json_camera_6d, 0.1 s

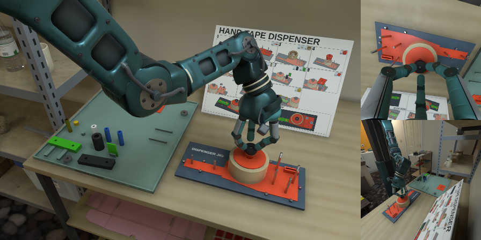R 181 56 716, 0 77 64, -79 -39 48, 23, tips 0 -19 152, 18 11 154, -17 10 153. Base. Camera 614, -1 -78 -63
{"arm": {"position": [0.181, 0.056, 0.716], "rotation": [-0.614, 0.504, -0.607, -0.789, -0.388, 0.476], "gripper": 0.023, "thumb": [0.000, -0.019, 0.152], "index": [0.018, 0.011, 0.154], "middle": [-0.017, 0.010, 0.153]}, "base": [0.000, 0.000, 0.000]}

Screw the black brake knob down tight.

{"arm": {"position": [0.182, 0.056, 0.716], "rotation": [-0.146, 0.627, -0.766, -0.989, -0.091, 0.114], "gripper": 0.022, "thumb": [0.000, -0.019, 0.152], "index": [0.016, 0.010, 0.152], "middle": [-0.016, 0.009, 0.153]}, "base": [0.000, 0.000, 0.000]}
